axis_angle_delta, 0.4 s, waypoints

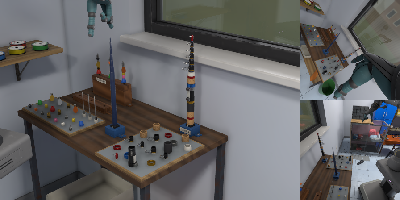R 246 -320 500, 0 0 -100, 100 0 0, 61, tips 13 -11 103, 13 89 104, 5 36 63. Base. Camera -677 -905 748, 83 41 -38, 43 -90 -2

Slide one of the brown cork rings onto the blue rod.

position: 2.4 -0.3 0.5; rotation: 0.72 0.05 -0.70 2.9; gripper: 4.2; thumb: 0.0 1.3 0.1; index: 0.0 -1.4 0.1; middle: 0.0 0.0 0.0
